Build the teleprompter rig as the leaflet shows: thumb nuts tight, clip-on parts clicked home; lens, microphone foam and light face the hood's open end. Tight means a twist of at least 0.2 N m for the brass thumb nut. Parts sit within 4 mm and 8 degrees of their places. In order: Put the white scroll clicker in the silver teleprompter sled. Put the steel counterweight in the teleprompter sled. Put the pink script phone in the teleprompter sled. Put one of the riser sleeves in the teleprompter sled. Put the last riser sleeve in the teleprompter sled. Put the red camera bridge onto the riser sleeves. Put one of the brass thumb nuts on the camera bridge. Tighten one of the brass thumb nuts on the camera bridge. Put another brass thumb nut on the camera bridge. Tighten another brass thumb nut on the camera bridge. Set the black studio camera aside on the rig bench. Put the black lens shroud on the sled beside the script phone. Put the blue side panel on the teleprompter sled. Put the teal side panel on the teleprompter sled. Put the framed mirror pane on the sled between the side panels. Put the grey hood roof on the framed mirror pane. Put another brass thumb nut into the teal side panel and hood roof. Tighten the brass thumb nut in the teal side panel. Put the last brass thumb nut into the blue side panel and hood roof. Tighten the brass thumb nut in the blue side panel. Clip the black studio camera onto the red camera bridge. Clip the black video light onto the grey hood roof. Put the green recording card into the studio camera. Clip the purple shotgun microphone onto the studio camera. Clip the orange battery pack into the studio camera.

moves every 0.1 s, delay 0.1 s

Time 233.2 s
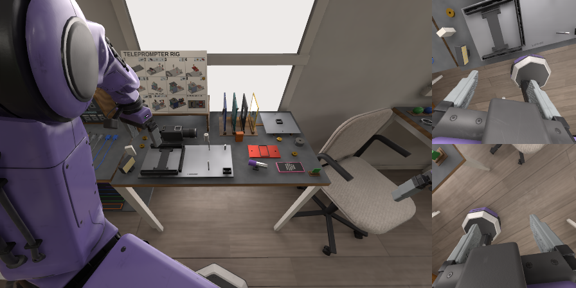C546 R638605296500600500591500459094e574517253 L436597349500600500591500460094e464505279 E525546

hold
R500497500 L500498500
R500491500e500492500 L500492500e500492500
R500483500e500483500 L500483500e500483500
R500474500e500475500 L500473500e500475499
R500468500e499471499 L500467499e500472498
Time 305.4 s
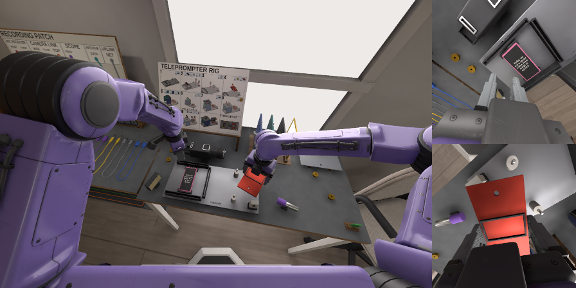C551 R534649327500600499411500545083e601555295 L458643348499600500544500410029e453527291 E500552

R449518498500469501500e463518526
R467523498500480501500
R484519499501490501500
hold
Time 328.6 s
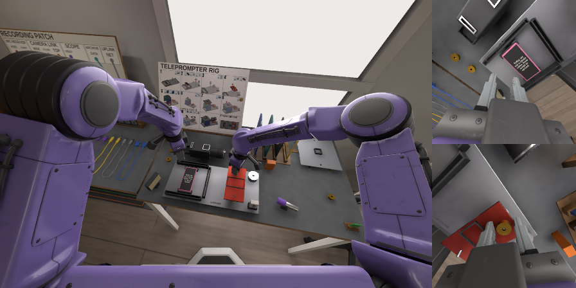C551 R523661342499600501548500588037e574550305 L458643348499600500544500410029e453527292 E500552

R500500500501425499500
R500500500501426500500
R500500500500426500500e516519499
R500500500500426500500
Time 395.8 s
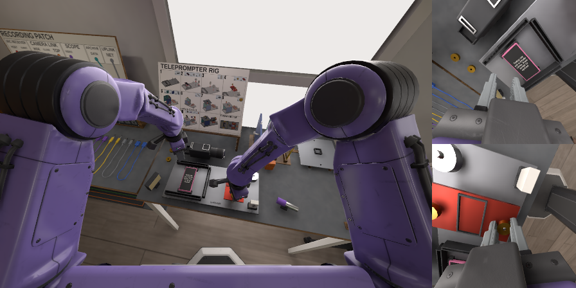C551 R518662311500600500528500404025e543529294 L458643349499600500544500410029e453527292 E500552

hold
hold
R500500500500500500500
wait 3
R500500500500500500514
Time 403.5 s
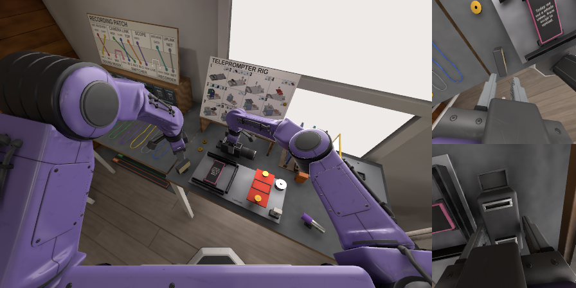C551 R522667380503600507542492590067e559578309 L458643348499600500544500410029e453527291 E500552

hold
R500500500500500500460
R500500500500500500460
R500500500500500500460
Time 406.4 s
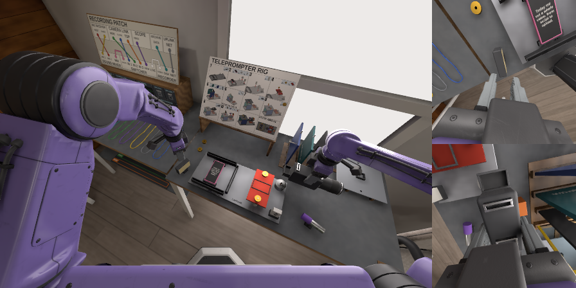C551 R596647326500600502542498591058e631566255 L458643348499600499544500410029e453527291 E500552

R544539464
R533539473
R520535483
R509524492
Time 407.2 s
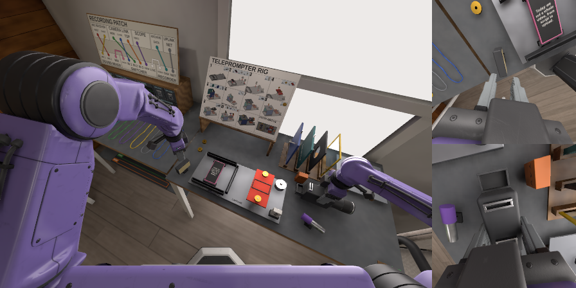C552 R611665314500600500542500591057e633577239 L458643348499600500544500410029e453527291 E500552

hold
hold
R499498500499500500500
R498497500
hold
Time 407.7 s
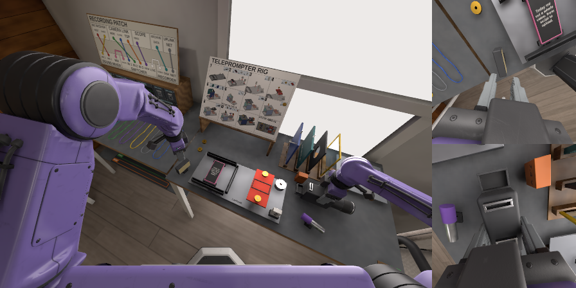C551 R611665314499600500542500591057e633577239 L458643348499600500544500410029e453527291 E500552

hold
hold
R500501500503500498500
R500504500506500497500
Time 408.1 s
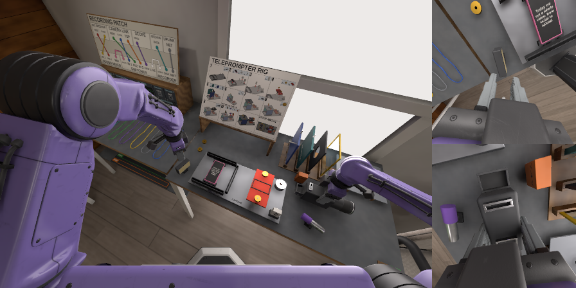C551 R610664314499600500542501591057e633577240 L458643348499600500544500410029e453527291 E500552

R500505500506500497500
R499504500
hold
R499502500500500500511
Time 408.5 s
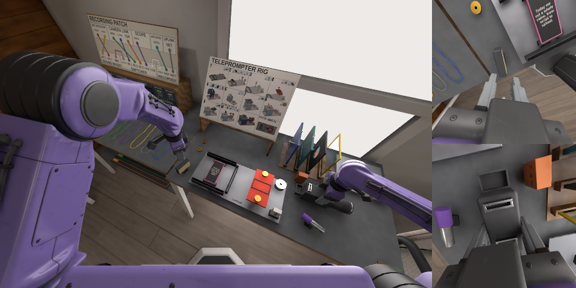C551 R610667314502600506542494591057e633579238 L458643348499600500544500410029e453527292 E500552

hold
R500501499500500500500
hold
R500498499
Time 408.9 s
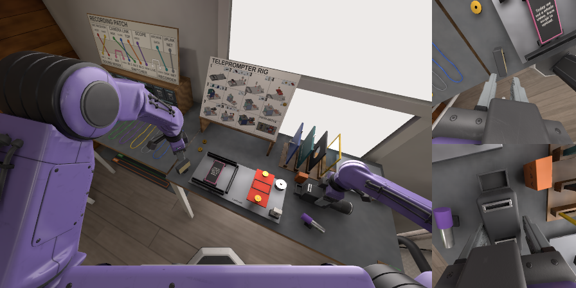C551 R611667315502600506542494591068e633578238 L458643348499600500544500410029e453527292 E500552

R500488499
R499474501500499500500
R496458506500496500500
R491447512500491500500
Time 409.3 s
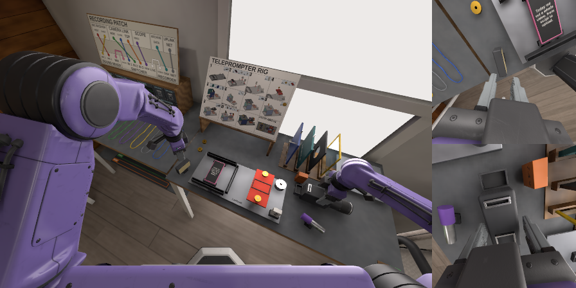C551 R611662315502600506541494591068e633580236 L458643348499600500544500410029e453527291 E500552

R485443521499484500500
R481443530499478500460
R480444536498473500500
R481445540498470500500
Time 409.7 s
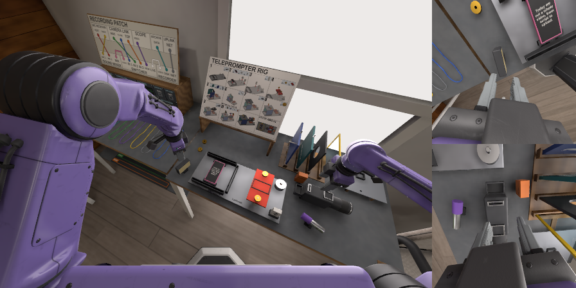C551 R606644322501600506525494597033e633578239 L458643349499600500544500410029e453527292 E500552

R485447541498467500500
R489450543499465500500
R495460544499462500500
R501471546499460500500
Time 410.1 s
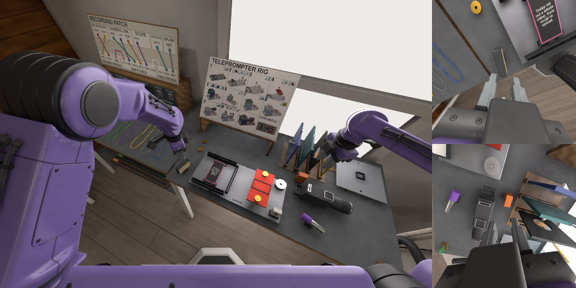C551 R601628335499600503488496599028e632565253 L458643348499600500544500410029e453527292 E500552

R510482546499458500500
R518488545499457499500
R528493543499457499500e482495536
R536496541499457499500e482501534
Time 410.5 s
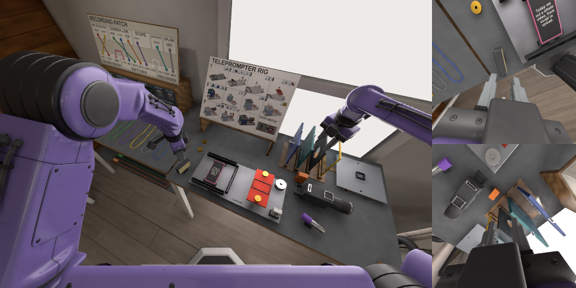C551 R604621349499600501444498583028e626556266 L458643348499600500544500410029e453527291 E500552

R544504538500458499500e483508533
R547512534500461499500e483513531
R537523524501472499500
R523528513
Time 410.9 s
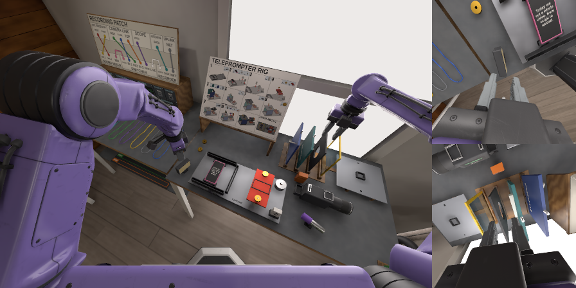C551 R619623363499600499411499546028e618558280 L458643348499600500544500410029e453527291 E500552

R510523504501494498500
hold
hold
hold
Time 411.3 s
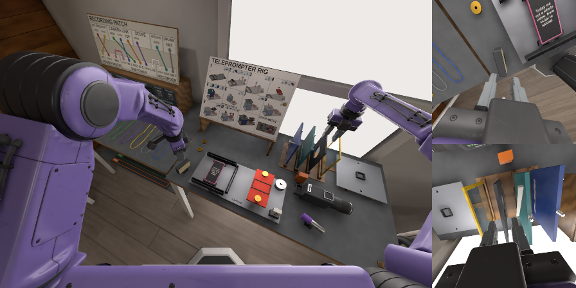C551 R621629364500600499409500542028e617561281 L458643348499600500544500410029e453527291 E500552

hold
hold
hold
hold
R501500500
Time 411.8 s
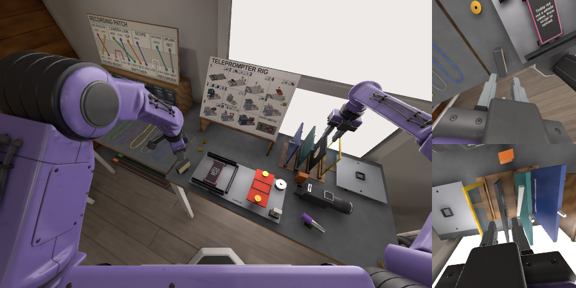C551 R621629364500600500409501542028e618561281 L458643348499600500544500410029e453527292 E500552

hold
hold
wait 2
R500512499
R500524498500500501500
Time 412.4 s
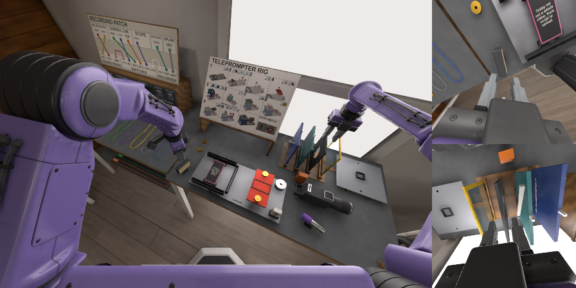C551 R621629364500600500409501542028e618561281 L458643348499600500544500410029e453527292 E500552

R500535498
R500536499
R500532500
R500524500
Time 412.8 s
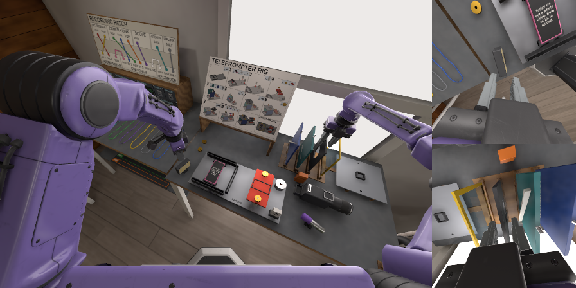C551 R621640364499600499409500542028e617564282 L458643348499600500544500410029e453527291 E500552

R500515500
R499508500
hold
R500501500
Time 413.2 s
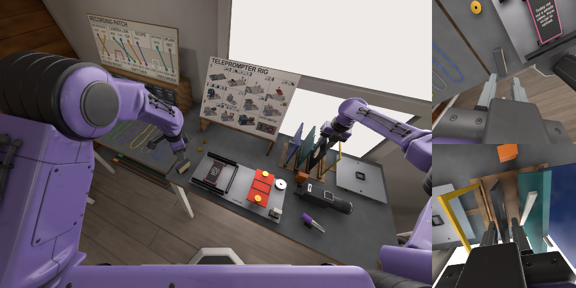C551 R621645364500600500409500542028e617566283 L458643348499600500544500410029e453527292 E500552

hold
R500500499500500500471
hold
hold
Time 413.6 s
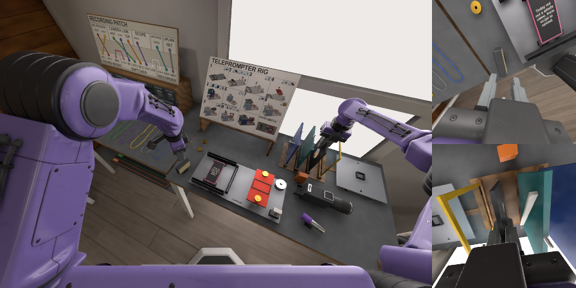C551 R621645364500600500409500542010e617566283 L458643348499600500544500410029e453527292 E500552

hold
R500493500
R500482500
R498465500
R496448499
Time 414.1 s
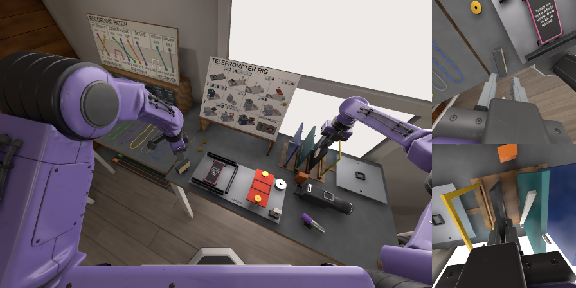C551 R621642363500600500409500542010e617565283 L458643348499600500544500410029e453527291 E500552

R493436498e504479490
R491431497e503478490
R489429497e501479492
R488429497
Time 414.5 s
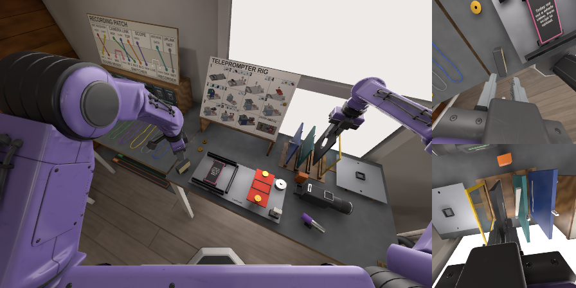C551 R619623363500600500409500542010e618559280 L458643348499600500544500410029e453527292 E500552

R486429497
R485430496
R480433495
R472439493
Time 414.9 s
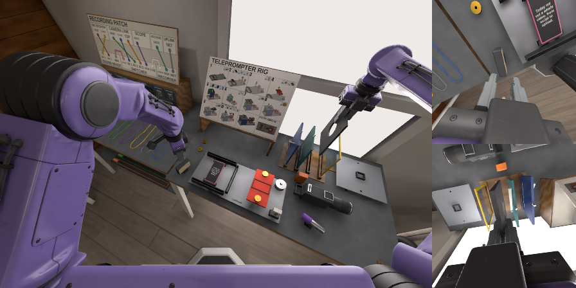C551 R615600362500600500409500542010e618551278 L458643348499600500544500410029e453527291 E500552

R460453490
R447471487
R438489484e499490495
R433501483
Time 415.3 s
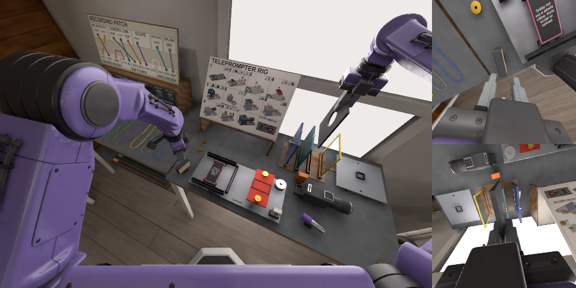C551 R602586359500600500409500542010e615544277 L458643348499600500544500410029e453527292 E500552

R433512483
R435521483
R436528483
R438532484
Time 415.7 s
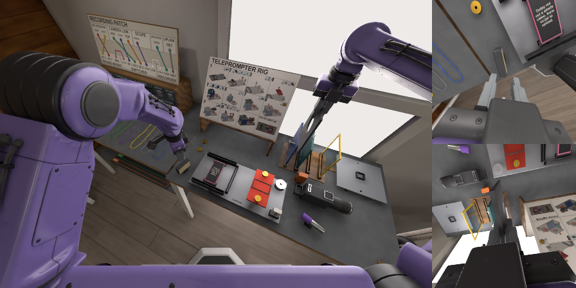C551 R582590353500600500409500542010e615542276 L458643348499600500544500410029e453527292 E500552

R438534484e491502513
R438535484e488503516
R438534484
R438534484
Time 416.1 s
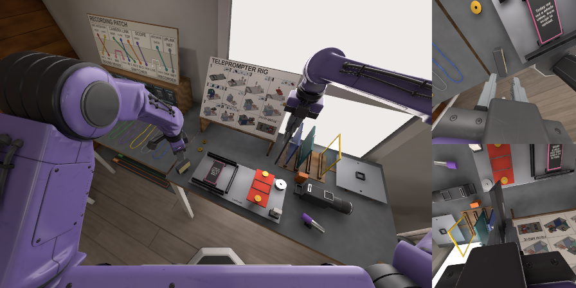C551 R562601348500600500409500542010e612542280 L458643348499600500544500410029e453527292 E500552

R438534484
R438534484
R439535484e472503526
R439536484e469505527
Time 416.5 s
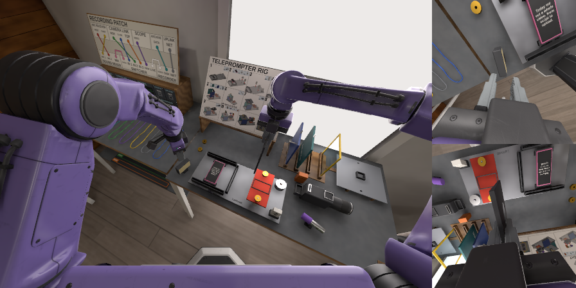C551 R542612343500600500409500542010e605541287 L458643348499600500544500410029e453527291 E500552

R441538484e466508528
R443542485e463511528
R453543488
R468541491
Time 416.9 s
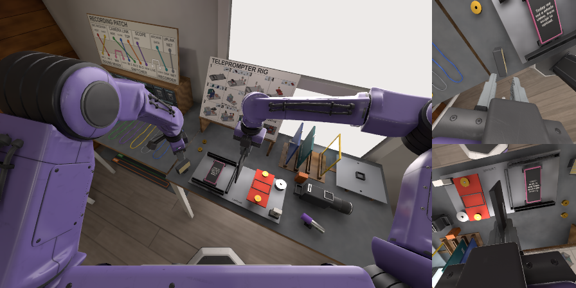C551 R524624338500600500409501542010e594543296 L458643348499600500544500410029e453527292 E500552

R482531495
R493519497
hold
hold
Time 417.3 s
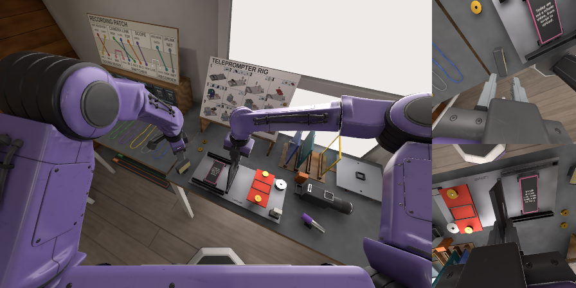C551 R518634336500600500409500542010e587547300 L458643348499600500544500410029e453527291 E500552

hold
R499500500
hold
R500503500
